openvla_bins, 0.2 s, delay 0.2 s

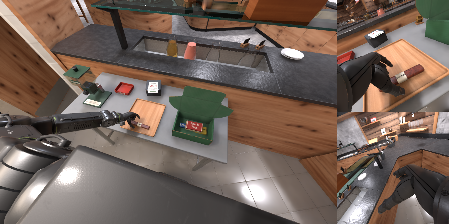R 486 -153 173, 17 -35 92, 96 28 -6, 81, tips 13 -10 103, 18 89 104, 3 90 105, -11 90 102, -24 88 86. L -212 69 742, 37 62 69, -33 78 -53, 44, tips 13 0 105, 12 -78 106, 6 -36 62, -8 -33 55, -18 -33 50. Base. Head 17 56. Camera 1503, 0 -56 -83

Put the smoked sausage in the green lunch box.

128 128 128 128 128 128 255 128 128 128 128 128 128 128 128 128 128 128 128 128 128 128 128 130 132 128 128 128 82 128 128 128 128 128 128 128 128 128 128 128 128 128 128 128 128 128 128 128 128
